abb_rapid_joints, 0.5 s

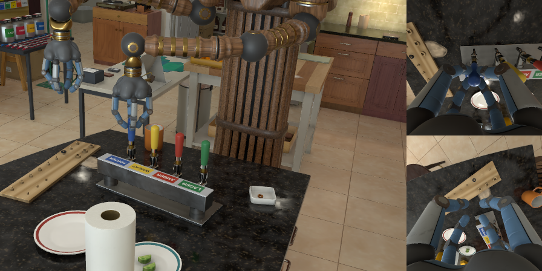R joints 53 104 -103 75 -73 82 91, 783 -471 303, 0 0 -100, -31 95 0, 41, tips 0 -31 179, 30 0 179, 0 30 178, -31 0 179. L joints -5 87 -89 53 87 -89 7, 783 -171 228, 0 0 -100, -63 78 0, 22, tips 0 21 179, 21 0 179, 0 -21 179, -20 -1 179. Torso joints 481. Base. Camera 2074 653 860, -85 -36 -40, -42 90 8
T_ROB_R: MoveAbsJ [52.9,104.2,-103.0,75.1,-73.1,81.6,91.2], vmax, fine, tool0;
T_ROB_R: g_MoveTo 41.4;
T_ROB_R: Set_thumb [0.0,-30.6,178.6];
T_ROB_R: Set_index [30.4,-0.1,178.6];
T_ROB_R: Set_middle [0.3,30.4,178.4];
T_ROB_R: Set_ring [-31.1,0.4,178.8];
T_ROB_L: MoveAbsJ [-4.9,87.5,-88.6,53.2,86.9,-89.3,7.3], vmax, fine, tool0;
T_ROB_L: g_MoveTo 22.0;
T_ROB_L: Set_thumb [0.0,21.1,178.6];
T_ROB_L: Set_index [21.0,0.4,179.0];
T_ROB_L: Set_middle [0.0,-20.5,178.6];
T_ROB_L: Set_ring [-20.5,-0.7,179.0];
Set_torso [481.1];
Set_base [0.0,0.0,0.0];

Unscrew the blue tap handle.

T_ROB_R: MoveAbsJ [52.9,104.3,-103.0,75.2,-73.1,81.6,91.3], vmax, fine, tool0;
T_ROB_R: g_MoveTo 41.5;
T_ROB_R: Set_index [30.5,0.0,178.7];
T_ROB_R: Set_middle [0.9,30.1,178.1];
T_ROB_R: Set_ring [-31.7,0.8,178.2];
T_ROB_L: MoveAbsJ [-4.8,87.5,-88.4,53.6,86.7,-89.4,62.1], vmax, fine, tool0;
T_ROB_L: g_MoveTo 7.1;
T_ROB_L: Set_thumb [0.0,9.2,172.3];
T_ROB_L: Set_index [2.2,-0.6,168.7];
T_ROB_L: Set_middle [-0.8,-3.6,169.6];
T_ROB_L: Set_ring [-2.5,1.2,169.0];
